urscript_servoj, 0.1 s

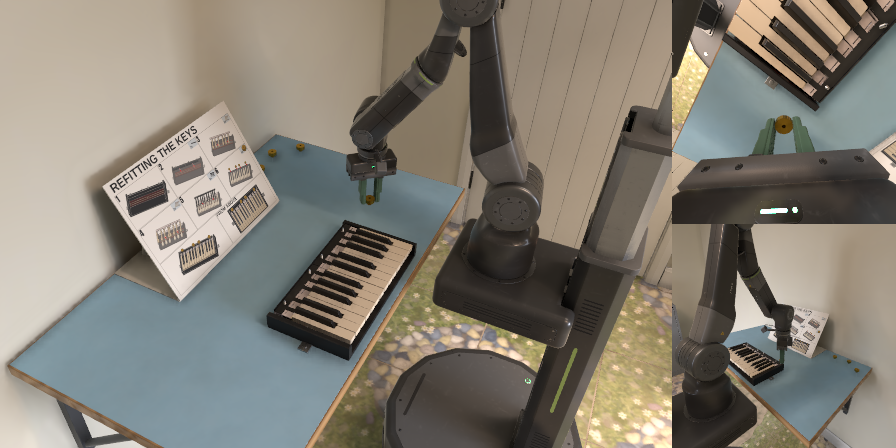R joints -9 26 116 -1 37 -122, 394 -16 104, 0 -1 -100, 75 67 -1, 24. Torso joints 456. Base. Camera -75 1109 1004, 35 -70 -63, -89 -45 1
servoj([-0.1547, 0.4612, 2.0274, -0.0182, 0.6518, -2.1318])
rq_move(199)
set_torso([0.456])
set_base([0.000, 0.000, 0.0000])

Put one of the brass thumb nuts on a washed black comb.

servoj([-0.2460, 0.4862, 1.9791, -0.0098, 0.6748, -2.4833])
rq_move(254)
set_base([0.000, 0.000, -0.0003])
